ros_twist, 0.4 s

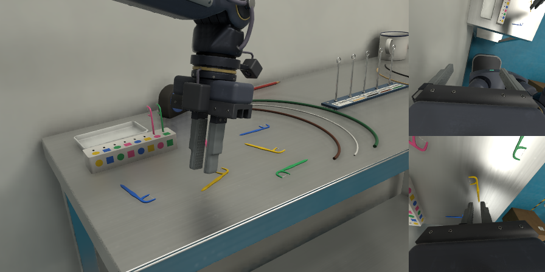R 601 -124 838, -29 -7 -96, 20 -98 1, 16. L 289 194 1176, 17 0 -99, 0 -100 0, 110. Camera 290 -514 1089, 58 72 -39, 76 -65 -6

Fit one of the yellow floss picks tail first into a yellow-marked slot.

right_twist: {linear: {x: 0.001, y: -0.014, z: -0.015}, angular: {x: 0.01, y: 0.08, z: 0.02}}
right_gripper: {position: 0.016}
left_twist: {linear: {x: -0.001, y: 0.000, z: 0.000}, angular: {x: 0.00, y: 0.00, z: 0.00}}
left_gripper: {position: 0.110}
